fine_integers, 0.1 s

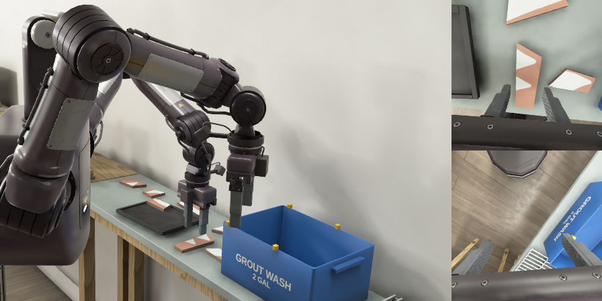R 449 -105 271, 0 0 -100, 31 95 0, 110. L 388 310 58, 0 -1 -100, 60 -80 0, 50. Base. Camera 290 -1174 695, 11 96 -27, 99 -10 5
44893,-10457,27134,4933,30994,-30,11000,38753,30970,5840,29765,9881,-26,5009,0,0,0

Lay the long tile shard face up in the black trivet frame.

44918,-10481,27120,4937,30995,-29,11000,38722,30982,5441,29773,9856,-28,5009,-10,6,-5
